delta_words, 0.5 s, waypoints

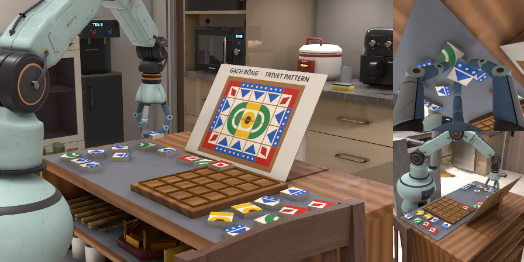R -141 348 1598, -4 100 1, 76 3 -65, 47, tips 0 -29 145, 30 14 146, -30 14 146. Base. Camera 418, 0 21 98, 100 0 0

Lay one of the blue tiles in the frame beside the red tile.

R right 123 up 2 near 158 cw 6 tipleft 4 close 15t500500500i493500499m506499499 B500500500
